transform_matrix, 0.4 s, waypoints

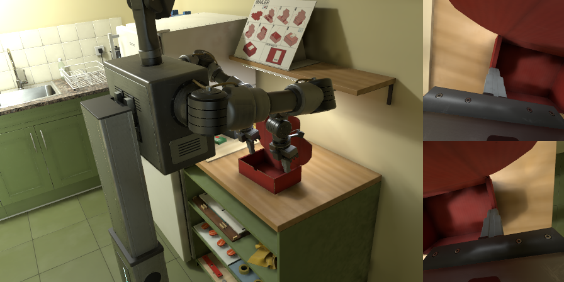R 528 -64 88, 22 1 -97, 2 -100 0, 0. L 525 155 87, 22 0 -98, 1 -100 0, 0. Base. Camera -369 -974 843, 47 77 -43, 83 -55 -8
right matrix: 0.974 0.019 0.224 0.528 0.018 -1.000 0.008 -0.064 0.224 -0.003 -0.975 0.088; gripper: 0.000
left matrix: 0.976 0.011 0.217 0.525 0.011 -1.000 0.001 0.155 0.217 0.001 -0.976 0.087; gripper: 0.000
base: 0.000 0.000 0.000

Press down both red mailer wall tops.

right matrix: 0.977 0.020 0.213 0.529 0.019 -1.000 0.006 -0.065 0.213 -0.002 -0.977 0.078
left matrix: 0.979 0.010 0.206 0.525 0.010 -1.000 0.002 0.156 0.206 0.000 -0.979 0.077
